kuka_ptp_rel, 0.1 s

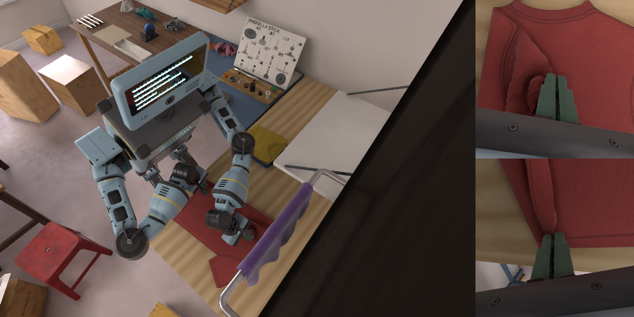R joints 108 26 -92 137 -110 75 -74, 293 -4 806, -3 34 -94, 8 -94 -34, 2. L joints 114 -11 -93 58 -126 96 -109, 610 -44 810, 39 35 -85, 10 -93 -34, 2. Torso joints 334. Base. Camera 848 -311 1854, -42 40 -81, 73 68 -4

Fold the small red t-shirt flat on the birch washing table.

R: GRIP(0.0)
L: PTP_REL {A1 0.00, A2 -0.32, A3 -0.01, A4 -0.42, A5 0.01, A6 -0.06, A7 -0.08}
L: GRIP(0.0)
